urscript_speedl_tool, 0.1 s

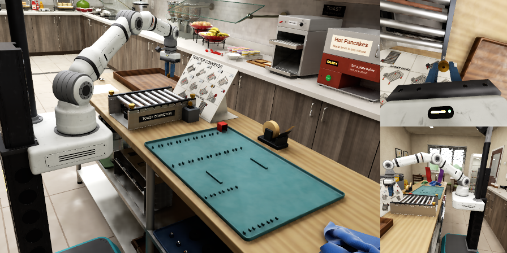R -88 454 1784, 0 100 0, -77 0 63, 27. Base. Camera 635, 2 39 92, 100 -6 0

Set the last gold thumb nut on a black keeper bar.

speedl(in_tool([0.009, 0.004, 0.080, 0.00, 0.00, 0.00]), a=5)
rq_move(255)
set_base([0.000, 0.000, 0.00])
